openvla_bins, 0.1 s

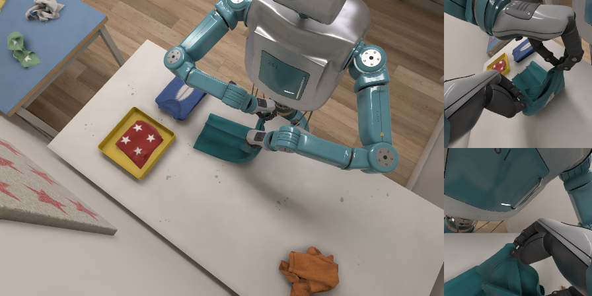R 164 -123 1120, 11 38 92, 99 -15 -6, 0, tips 17 42 123, 21 57 125, 4 55 125. L 134 -12 1081, 12 32 94, 91 34 -24, 0, tips 17 -41 123, 21 -56 125, 4 -56 124. Base. Camera 1196, -5 -34 -94

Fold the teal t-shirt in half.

128 128 128 128 128 128 0 128 128 128 128 128 128 128 128 128 128 128 129 128 128 128 0 128 128 128 128 128 128 128 128 128 128 128 128
